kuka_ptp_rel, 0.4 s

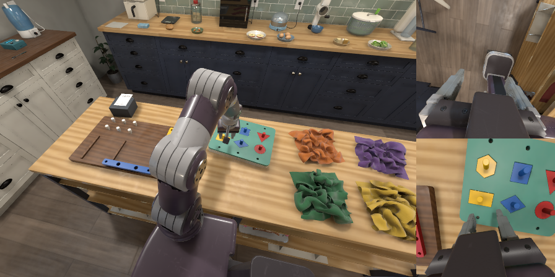R joints 104 17 35 92 14 24 -37, -23 -614 112, 4 -24 -97, -98 -20 1, 48. L joints 10 -2 18 128 0 36 -10, 316 231 187, 0 0 -100, 0 -100 0, 94. Torso joints 722. Base. Head -78 51. Camera -45 -76 752, 13 -61 -78, -98 -21 0

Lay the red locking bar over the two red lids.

R: PTP_REL {A1 -14.96, A2 -3.62, A3 -0.61, A4 6.39, A5 -11.66, A6 -0.92, A7 28.66}
